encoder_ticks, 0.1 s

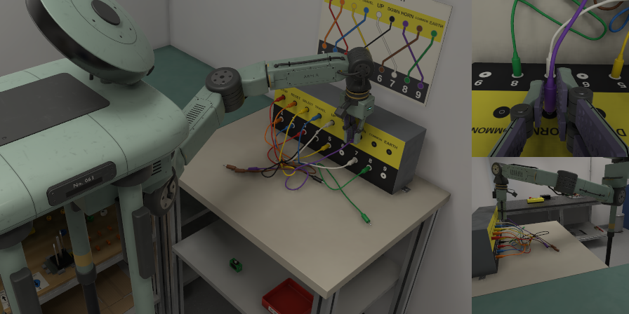R joints -23 105 85 66 -97 -95 -44, 866 -123 148, 14 0 -99, 0 100 0, 12. Torso joints 617. Base. Camera -312 -833 997, 57 58 -58, 73 -68 3
1787,3247,3010,2799,950,966,1548,12,617,0,0,2048

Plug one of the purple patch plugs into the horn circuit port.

1801,3245,3013,2769,959,970,1564,0,617,0,0,2048
